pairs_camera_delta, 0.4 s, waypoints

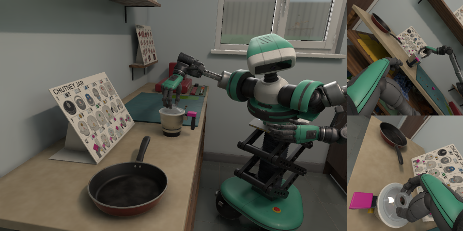R -6 -49 1089, -5 94 33, -61 23 -76, 36, tips 16 19 124, 24 69 125, 6 71 125, -10 43 56, -22 41 51. L 450 35 1001, -54 -24 80, 84 -17 52, 96, tips 15 22 118, 21 -115 119, 4 -116 120, -13 -116 117, -28 -112 96. Base. Camera 1244, 3 -95 -32

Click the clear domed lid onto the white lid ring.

R: position x=-2 y=+5 z=+2 rotation rx=+0.5 ry=+0.2 rz=-0.3 grip=-15 thumb thumb_x=+1 thumb_y=+23 thumb_z=-6 index index_x=-1 index_y=-9 index_z=-2 middle middle_x=+0 middle_y=-10 middle_z=-2 ring ring_x=-1 ring_y=+0 ring_z=+0 little little_x=+1 little_y=+0 little_z=+1 | L: position x=-1 y=+1 z=+0 rotation rx=+0.0 ry=+0.0 rz=-0.1 thumb thumb_x=+0 thumb_y=+0 thumb_z=+0 index index_x=+1 index_y=+1 index_z=+0 middle middle_x=+0 middle_y=+0 middle_z=+0 ring ring_x=+0 ring_y=+0 ring_z=+0 little little_x=+0 little_y=+0 little_z=+0 | base forward=+0 left=+0 turn_left=+0.0
